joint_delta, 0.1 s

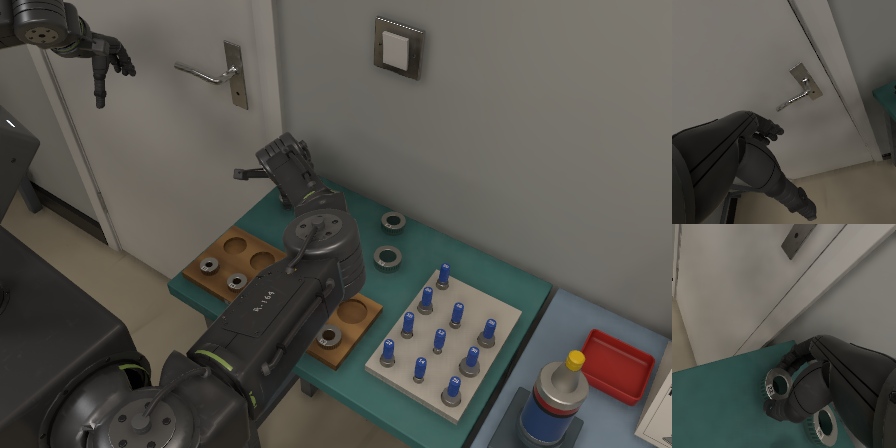R joints 85 -2 -105 56 72 -43 38, 623 122 21, 0 0 -100, 84 54 0, 36, tips 13 14 104, 20 62 105, 5 63 105, -8 33 52, -17 33 48. L joints 157 72 -137 121 80 -81 66, 461 351 266, -1 -1 -100, -92 -40 1, 81, tips 13 10 103, 18 -89 104, 3 -90 105, -11 -90 102, -24 -88 86. Torso joints 693. Base. Camera -6 -483 846, 55 43 -72, 61 -79 0

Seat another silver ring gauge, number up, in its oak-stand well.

R521536510604469461553485t500514498i499494499m500492498r500500498l501500499 L500501499502498500501500 T501 B500500500
